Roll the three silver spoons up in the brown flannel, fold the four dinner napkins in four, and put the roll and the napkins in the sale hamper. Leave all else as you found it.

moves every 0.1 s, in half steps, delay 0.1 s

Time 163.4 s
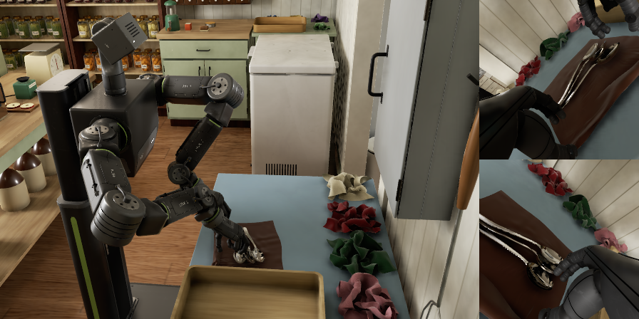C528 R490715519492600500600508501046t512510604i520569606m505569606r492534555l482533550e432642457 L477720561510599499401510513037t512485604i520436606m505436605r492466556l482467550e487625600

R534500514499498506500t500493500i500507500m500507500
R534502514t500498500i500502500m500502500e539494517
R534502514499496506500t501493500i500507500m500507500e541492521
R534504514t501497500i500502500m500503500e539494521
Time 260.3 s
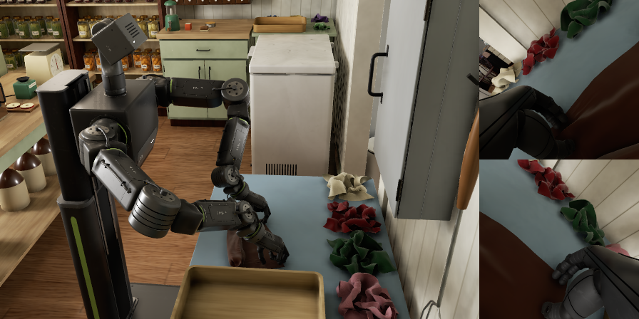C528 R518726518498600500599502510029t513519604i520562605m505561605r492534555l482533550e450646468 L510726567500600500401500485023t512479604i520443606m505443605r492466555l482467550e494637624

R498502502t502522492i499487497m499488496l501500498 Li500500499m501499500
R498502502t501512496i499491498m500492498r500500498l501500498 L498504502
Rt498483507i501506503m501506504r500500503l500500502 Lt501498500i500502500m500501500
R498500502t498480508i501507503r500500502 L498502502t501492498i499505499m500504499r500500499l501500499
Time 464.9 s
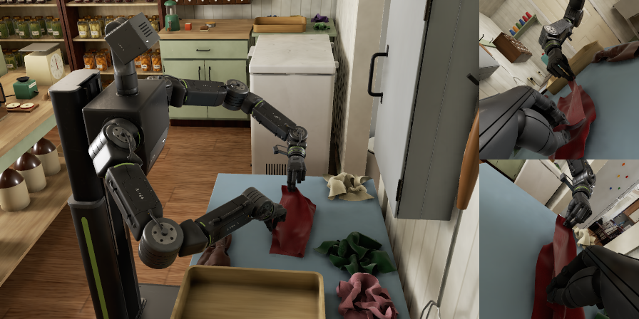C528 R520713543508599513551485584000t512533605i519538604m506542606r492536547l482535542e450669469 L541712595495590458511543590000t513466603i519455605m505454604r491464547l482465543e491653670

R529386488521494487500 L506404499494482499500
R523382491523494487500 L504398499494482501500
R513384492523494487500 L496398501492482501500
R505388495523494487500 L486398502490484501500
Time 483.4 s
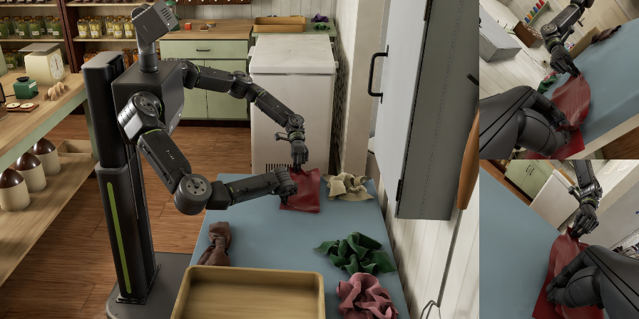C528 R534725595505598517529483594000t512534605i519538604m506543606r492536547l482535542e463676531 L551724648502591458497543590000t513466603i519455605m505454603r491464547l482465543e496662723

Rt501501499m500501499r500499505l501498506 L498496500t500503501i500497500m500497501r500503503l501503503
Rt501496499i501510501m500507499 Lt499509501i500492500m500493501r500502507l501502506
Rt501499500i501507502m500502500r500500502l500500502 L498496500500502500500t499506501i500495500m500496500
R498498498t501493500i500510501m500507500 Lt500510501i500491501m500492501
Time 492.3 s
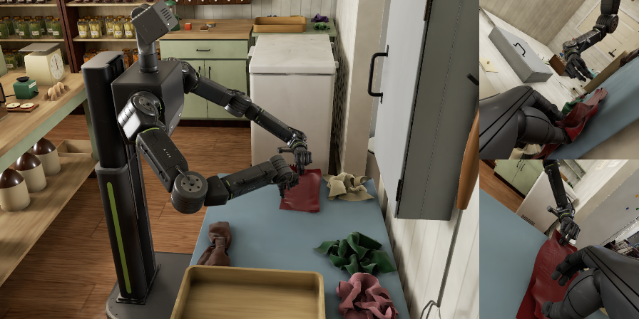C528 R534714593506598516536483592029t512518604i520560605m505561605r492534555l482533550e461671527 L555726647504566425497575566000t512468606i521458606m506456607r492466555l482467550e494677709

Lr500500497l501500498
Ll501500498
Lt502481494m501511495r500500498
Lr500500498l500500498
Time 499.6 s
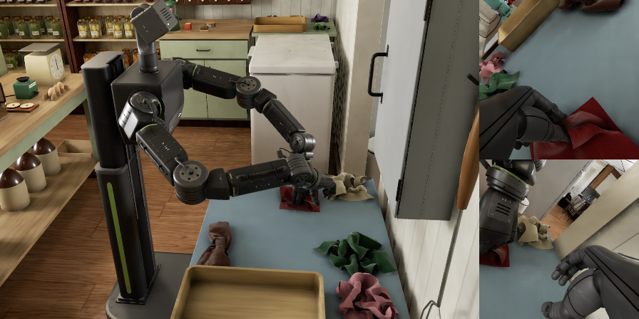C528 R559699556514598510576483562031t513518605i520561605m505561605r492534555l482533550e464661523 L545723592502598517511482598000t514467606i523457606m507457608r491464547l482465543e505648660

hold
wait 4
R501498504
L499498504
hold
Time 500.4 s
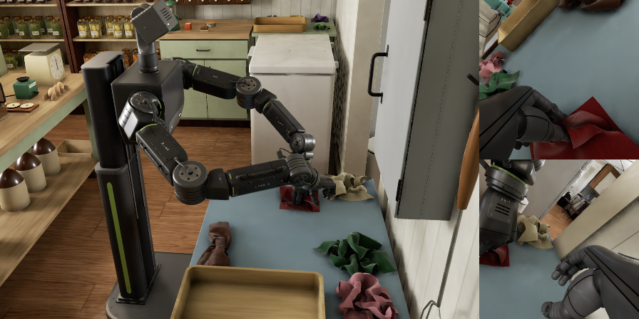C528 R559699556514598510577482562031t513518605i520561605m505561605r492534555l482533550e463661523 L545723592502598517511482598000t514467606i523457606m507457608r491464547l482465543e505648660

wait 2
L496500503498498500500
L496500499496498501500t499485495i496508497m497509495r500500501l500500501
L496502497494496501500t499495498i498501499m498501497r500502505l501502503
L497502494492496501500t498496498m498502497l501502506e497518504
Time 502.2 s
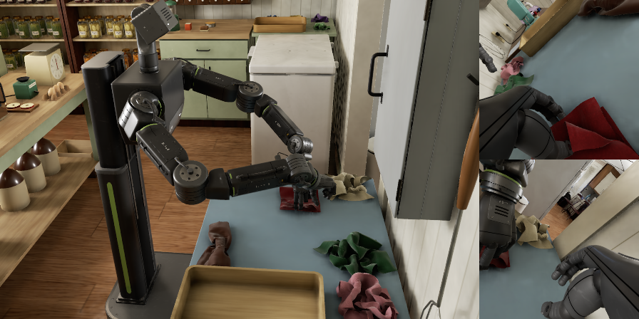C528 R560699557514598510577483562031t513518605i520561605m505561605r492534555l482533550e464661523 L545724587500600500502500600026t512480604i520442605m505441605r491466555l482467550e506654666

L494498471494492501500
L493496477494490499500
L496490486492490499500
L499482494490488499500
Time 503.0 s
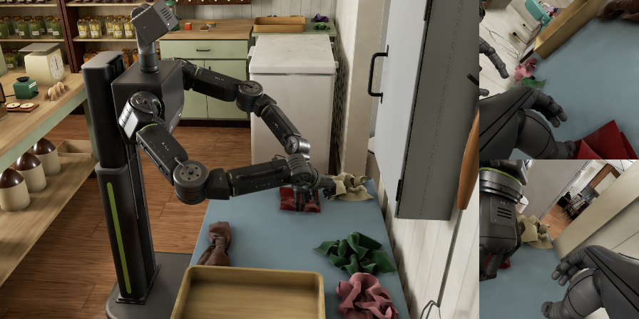C528 R560699557514598510577483562031t513518605i520561605m505561605r492534555l482533550e464661523 L545721581500600492491508599026t512480604i520441605m505441605r491466555l482467550e506653667

L499446520488484498500
L497446537488484498500e516454564
L496448563488482498500e517446583
L495448585486482498500e513432597
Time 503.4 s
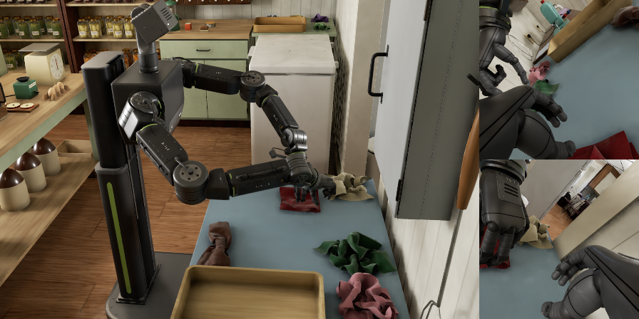C528 R560699556514598511577482562031t513518605i520561605m505561605r492534555l482533550e464661523 L545713583503599485483515597026t512480604i520441605m505441605r491466555l482467550e509645674

Re504502503 L491450604486482498500e507410596
L490454612488482498500e498402589
L491462604490484499500e491412574
L491470588492488499500e488436564
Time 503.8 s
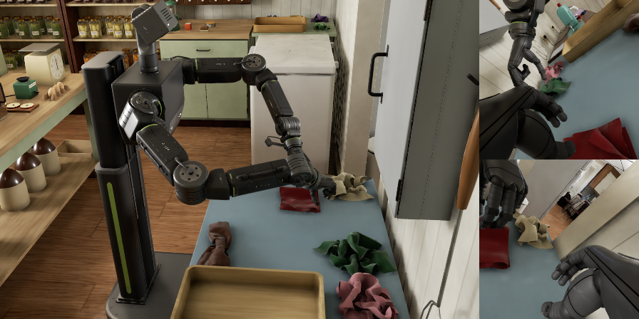C528 R560699557514598510577483562031t513518605i520561605m505561605r492534555l482533550e464661523 L545705597507597479474522594026t512480604i520441605m505441605r491466555l482467550e511632688

L494480559496492501500e492466543
L496490535e495486525
hold
hold
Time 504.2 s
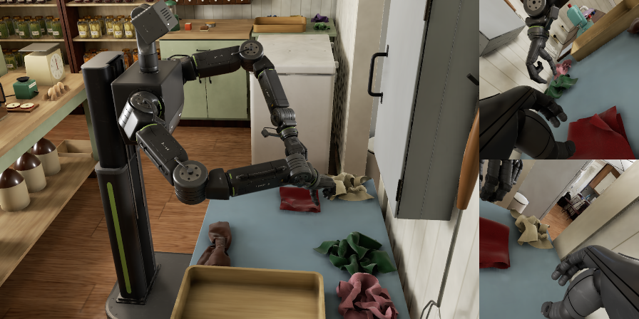C528 R560699557514598510577483562031t513518605i520561605m505561605r492534555l482533550e464661523 L544702607508597476469526592026t512480604i520441605m505441605r491466555l482467550e509623696

hold
hold
hold
R491502521497504506500t500499500i500501500m500501500 L501496510498496500500
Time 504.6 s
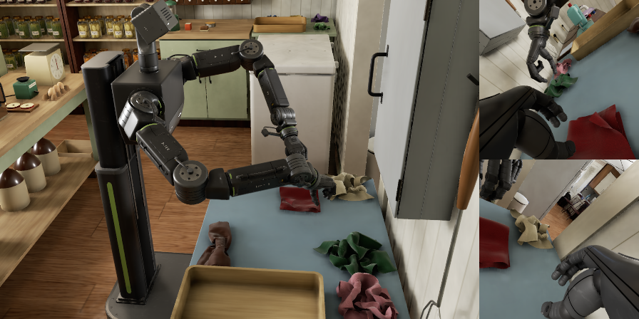C528 R560699557514598510577483562031t513518605i520561605m505561605r492534555l482533550e464661523 L544702608508597476469525592026t512480604i520441605m505441605r491466555l482467550e509623696

R481506543493506511500t500498500i500502500m500502500 L505494522498494500500
R471512568490510517500 L510494533500490500500
R463516584487514522500i500502500 L514492543500488498500
R458522596485516524500t500498500i500502500m500502500 L518492548500484498500
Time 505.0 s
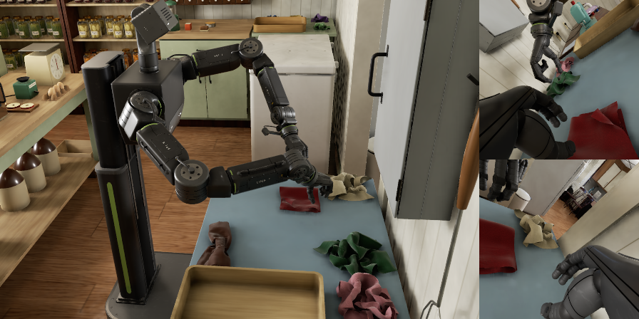C528 R557701562509599507580489559034t513516605i520562605m505563605r492534555l482533550e464661524 L545701611508597476466526590026t512480604i520441605m505441605r491466555l482467550e509622697

R455524603483516526500e534496526 L521492554500482498500e491480525
R453530603483516526500t500498500i500502500m500502500e539500533 L522492558500482500500e490484530
R455532603483516526500e541502539 L522492560500480500500e490486532
R458532594485516524500t500498500i500502500m500502500 L520492558500480500500
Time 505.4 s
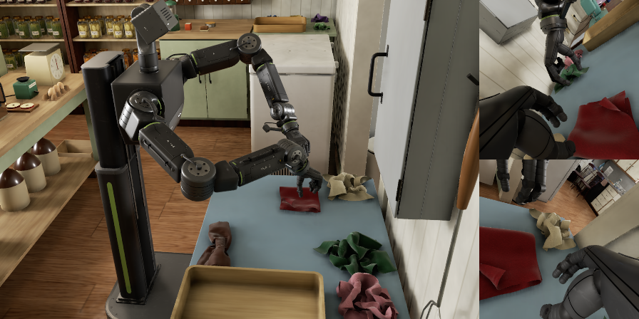C528 R550705577495600498585505553038t512514605i520565605m506565606r492534555l482533550e468660526 L549700619511597476458526587026t512480604i520441605m505441605r491466555l482467550e507618700

R461534584487514522500 L519492554500480500500
R468534565490512517500t500497500i500502500m500502500 L516492546500482500500
R474536548492508513500i500502500 L513496541500484500500
R482538529 L510496533500486500500
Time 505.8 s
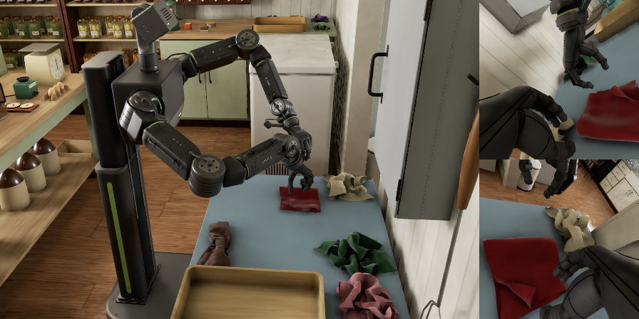C528 R544710589483598492587518546042t512512605i520566605m506567606r492534555l482533550e473662533 L552699627513596477450526582026t512480604i520441605m505441605r491466555l482467550e506615704

R488542516 L508498529500486500500e495494509
R491544505 L507498525500486500500e497494504
R492546501 L507500523500486500500e497494504
R494540499 L505500522502488500500e498496502
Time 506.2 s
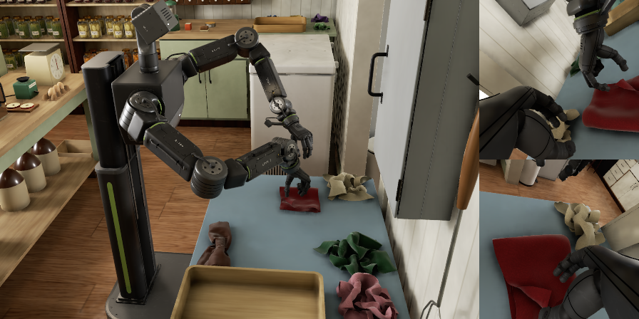C528 R542717592481598491587521544044t512511605i520568605m506567606r492534555l482533550e475664535 L554699631515596478443526578026t512480604i520441605m505441605r491466555l482467550e505613706

R494534497 L505500520502488500500e499498504
R491522495 L505500520502488500500e499500506
R485510494 L505500520500486500500e499502506
R479504491 L504500518500486500500e499504508
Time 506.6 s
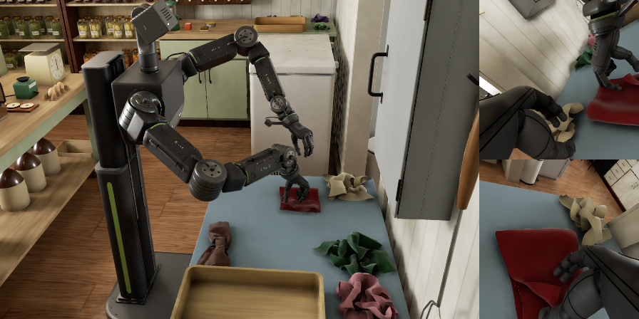C528 R542722591481598491587521544044t512511605i520568605m506567606r492534555l482533550e474667536 L555699634516597480439526575026t512480604i520441605m505441605r491466555l482467550e504612706

R474500489 L502502518500488500500
R470500486 L502502516500488500500
R470500486 L502502516500490500500
R470500486502500498500 L502500514500490498500e499504506
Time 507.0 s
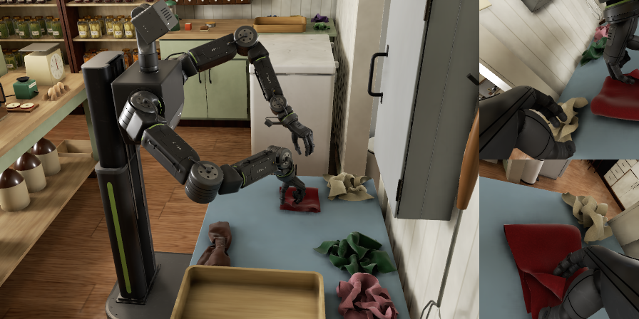C528 R538722590481598491587521544044t512511605i520568605m506567606r492534555l482533550e471667533 L556700637518597481434526570026t512480604i520441605m505441605r491466555l482467550e504612708

R472500488501500496500 L502500514500490498500e499506508
R472498488503500496500 L502500512500490498500e501506504
R474500487503500496500 L501500510500492500500e501504504
R474502487 L501500508500492500500e501506504
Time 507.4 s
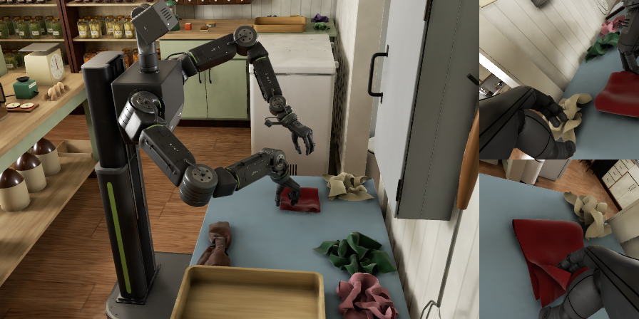C528 R534722588483598492588519544044t512511605i520568605m506567606r492534555l482533550e467667529 L556700639519596482430527567026t512480604i520441605m505441605r491466555l482467550e503612709

R474502489 L501500506
R477504491 L501500506500496500500
R481502492 L499500504500496500500
R487502494
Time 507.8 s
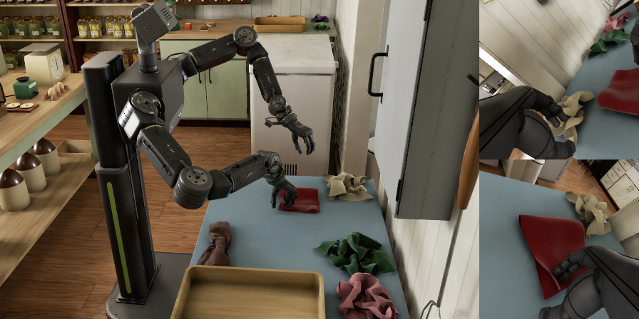C528 R531723586484598493588518544044t512511605i520568605m506567606r492534555l482533550e464667527 L557700640520596482428526564026t512480604i520441605m505441605r491466555l482467550e503613710

hold
R496500499
hold
hold
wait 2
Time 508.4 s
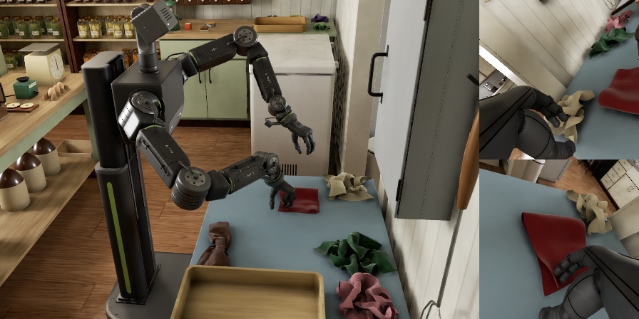C528 R529723585484598493588518545044t512511605i520568605m506567606r492534555l482533550e463667526 L557700640520596483428526564026t512480604i520441605m505441605r491466555l482467550e503613710

R498500498 L500498498
hold
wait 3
R499498504t500503500i500497500m500497500
R499500508498502500500t500505500i500498500
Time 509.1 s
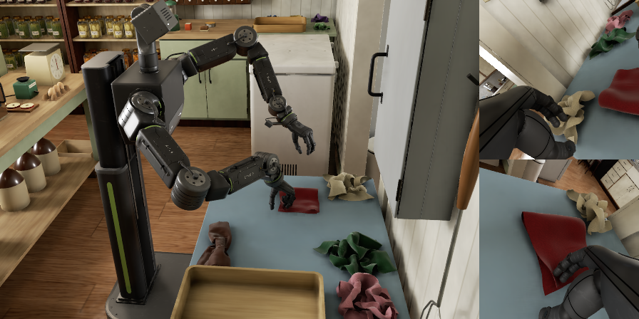C528 R529723585484598493588518545044t512511605i520568605m506567606r492534555l482533550e462667525 L557700640520596483427526564026t512480604i520441605m505441605r491466555l482467550e503613709

R501500510t501509499i500496500m500496499r500500498l500500498
R502502512496502501500t500504500i500496500m500496500r500500501l501500500
R502502512t500504500i500495500m500495500r500500501
R499502510496500503500t500503500i500495500m500495500r500500501l500500501
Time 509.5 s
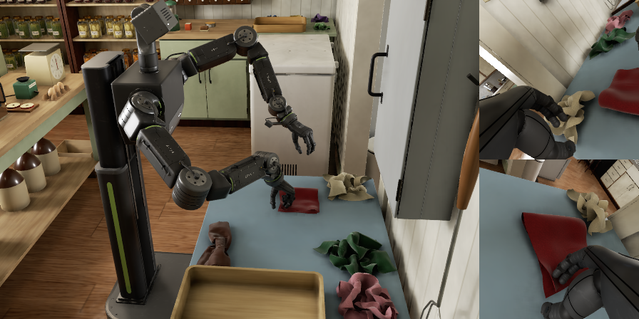C528 R530724586483598492588519544033t513518604i520564605m506563605r492534554l482533549e463667526 L557700640520596483427526564026t512480604i520441605m505441605r491466555l482467550e503613709

R499502508t500504500i500495500m500495500
Rt500503499i500498499m500498499
R501500504t500508498i499496499m500496499r500500498l500500498
Rt500501500i500499500m500499500r499500500l501500500
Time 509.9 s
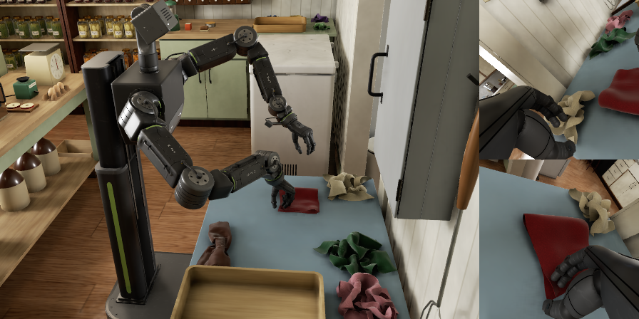C528 R530724587482598490588520543024t513521604i520558605m506558605r492534555l482533550e465668528 L557700640520596483428526564026t512480604i520441605m505441605r491466555l482467550e503613709

Rt500504499i500497500m500498500r500500499l501500500
Rt501507498i500496499m500496499r500500498l500501498
Rt500498500i500500501m500501500r500500501l500500501
Ri500502501m500502501l500500501
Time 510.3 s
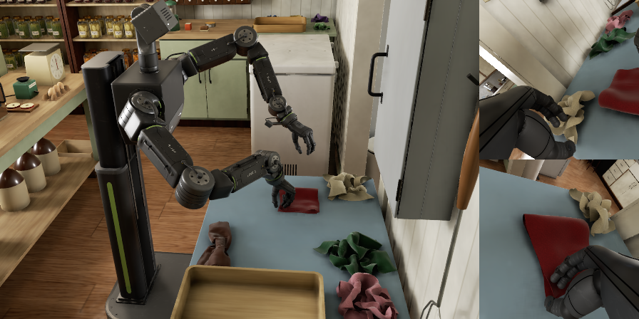C528 R530724587482598490588520543016t513526603i520555605m506555604r492534554l482533549e465668528 L557700640520596483428526564026t512480604i520441605m505441605r491466555l482467550e503613709

Rt499494502
R498500500
R498502500500500502500
R496504501
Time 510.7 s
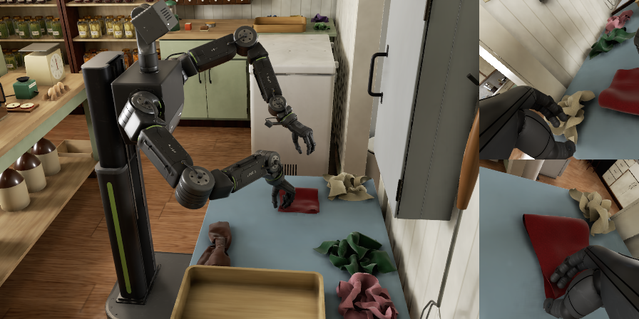C528 R530724587482598490588520543022t512522604i520557606m506557605r491534556l482533550e465668528 L557700640520596483427526564026t512480604i520441605m505441605r491466555l482467550e503613709

R496506501500498502500
hold
R498504500
R498504500
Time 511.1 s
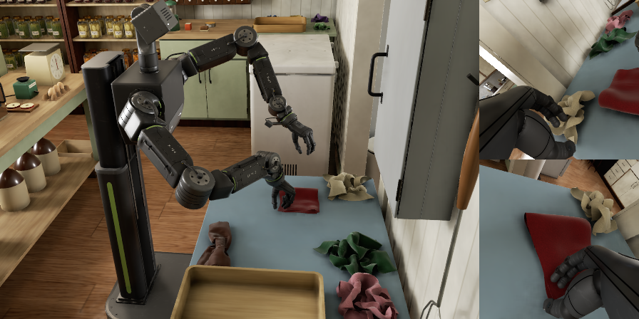C528 R530725587481598490587521544022t512522605i520557606m506557605r491534556l482533550e465668528 L557700640520596483428526564026t512480604i520441605m505441605r491466555l482467550e503613709

hold
R498498500
hold
hold
hold
Ri501500500
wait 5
Ri499501500
hold
hold
R498500498
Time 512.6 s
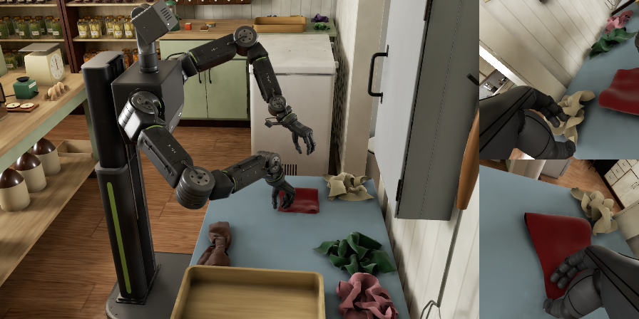C528 R530725587481598490587521544022t512522605i520557605m506557605r491534556l482533550e465668528 L557700640520596483428526564026t512480604i520441605m505441605r491466555l482467550e503613709

R493500491
R489500479
R484498468
R482498458
R480496452
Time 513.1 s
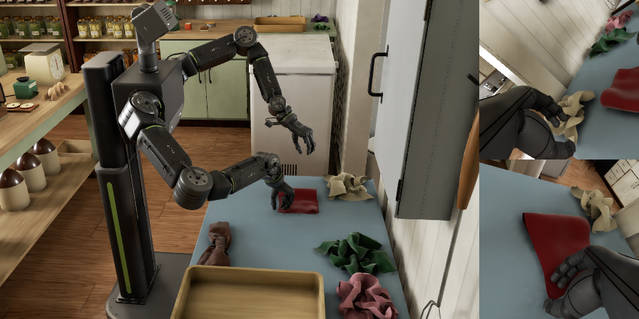C528 R529725585481598490587521544022t512522605i520557605m506557605r491534556l482533550e463668527 L557700640520596482428526564026t512480604i520441605m505441605r491466555l482467550e503613709

R480496454i501500500
R483494460
R486496470
R489496481
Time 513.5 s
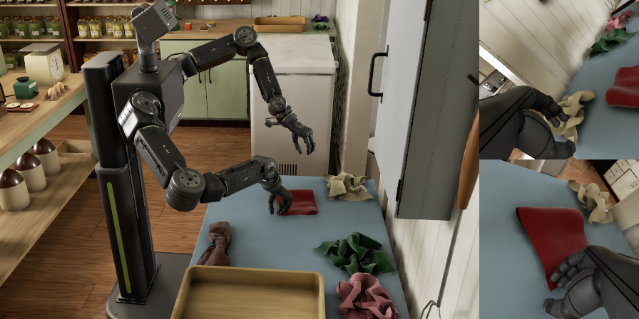C528 R526725578481598490587521544022t512522605i520557605m506557605r491534556l482533550e459666522 L557700640520596483428526564026t512480604i520441605m505441605r491466555l482467550e503613709

Ri499500500
hold
hold
hold
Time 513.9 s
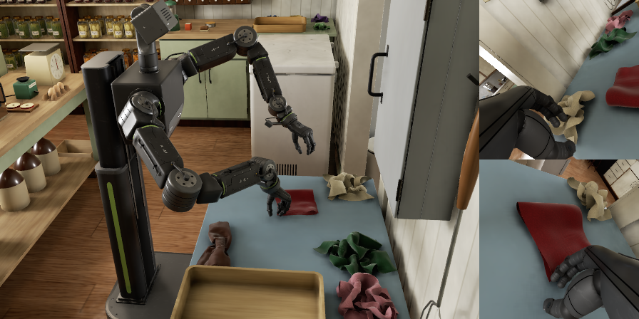C528 R525724576481598490587521544022t512522605i520557605m506557605r491534556l482533550e457665521 L557700640520596483427526564026t512480604i520441605m505441605r491466555l482467550e503613709

R503486504501506496500t500498500i500501500m500502500
R509476507503510494500t500497500i500502500
R516468512505516489500t500496500i500503500m500504500
R520466516506520487500t500498500m500502500
R529476522504526485500t500497500i500504500m500504500
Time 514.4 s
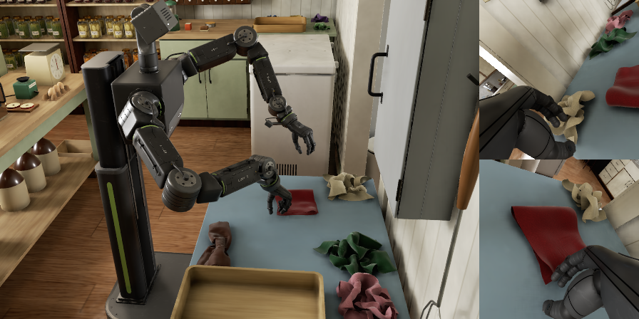C528 R526722577483598492589518541027t512519605i520559605m506559605r491534556l482533550e457665521 L557700640520596483428526564026t512480604i520441605m505441605r491466555l482467550e503613709

R536486528504530485500i500502500m500502500
R547494534504536485500t500496500i500504500m500504500
R554496539504540485500t500498500i500501500m500501500
R558498541502540486500t500495500i500504500m500504500
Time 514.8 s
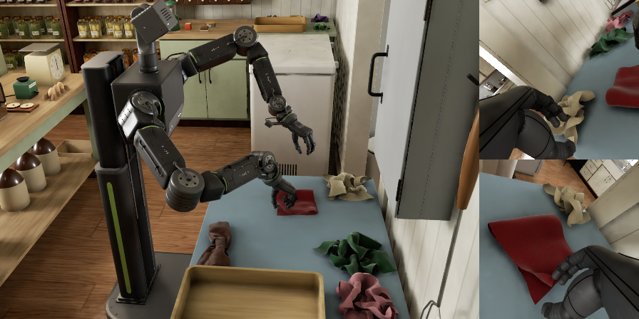C528 R532719580490599497596511527033t512517605i520562605m506563606r491534556l482533550e459667523 L557700640520596483427526564026t512480604i520441605m505441605r491466555l482467550e503613709

R556500541502538488500t500498500i500502500m500501500
R547502534502532488500t500495500i500505500m500505500
R536502526501526490500
R520506517
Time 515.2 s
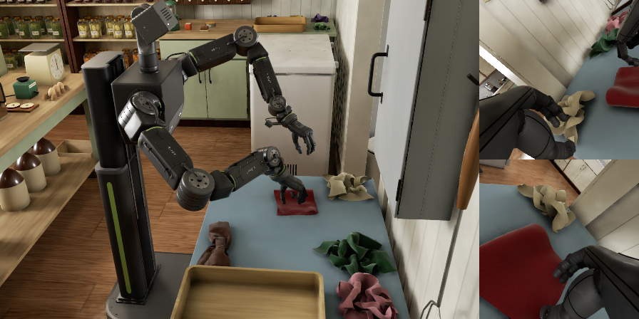C528 R541719586496600500600504508040t512513605i520566605m506566606r491534556l482533550e465671531 L557700640520596483427526564026t512480604i520441605m505441605r491466555l482467550e503613709

R509512509
R503518504
R498522500
R498522500500500498500
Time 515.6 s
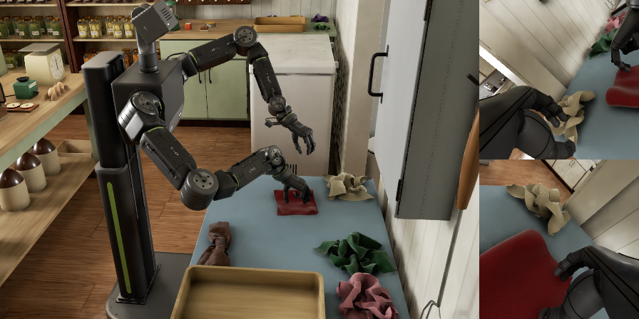C528 R544721588498600500600502501046t512510605i520568605m506569606r491534556l482533550e467673534 L557700640520596483428526564026t512480604i520441605m505441605r491466555l482467550e503613709

R498520500
hold
hold
R498502500
